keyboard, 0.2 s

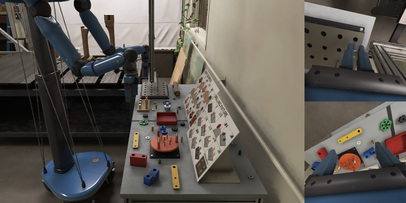R -112 541 1267, 0 100 0, 28 0 96, 94. L -58 694 2083, 0 100 0, 0 0 100, 15. Base. Camera 798, 0 41 91, 100 0 0

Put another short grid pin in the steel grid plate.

L> x15
